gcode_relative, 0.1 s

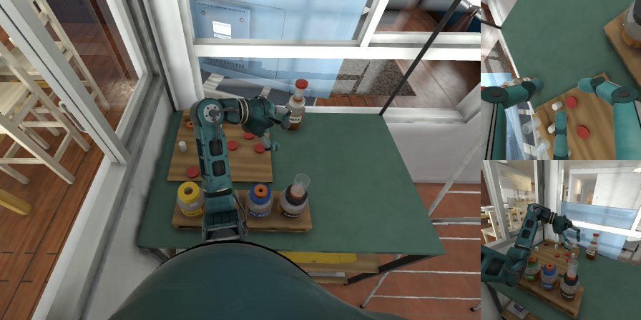R 534 -174 221, 15 -56 -81, -21 79 -58, 55, tips 0 -36 153, 31 18 152, -31 18 152. Base. Head -8 55. Camera 101 -10 729, 57 -8 -82, -14 -99 0

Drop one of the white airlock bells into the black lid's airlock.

G91 G1 X20.3 Y3.1 Z-12.0 A0.8 B0.3 C2.3 S55.6
